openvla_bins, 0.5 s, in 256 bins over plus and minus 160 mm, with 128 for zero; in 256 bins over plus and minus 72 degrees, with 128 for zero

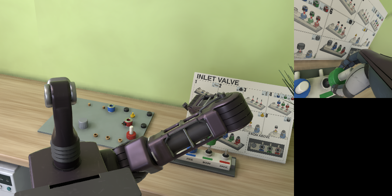R 243 153 1258, -6 86 51, 87 -21 44, 33, tips 14 15 104, 20 60 105, 6 61 105, -9 35 47, -18 35 43. Base. Camera 877, 5 -86 -51

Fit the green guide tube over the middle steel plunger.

128 134 132 128 128 128 57 127 128 128 128 128 128 128 128 128 128 129 128 128 129 128 128 128 128
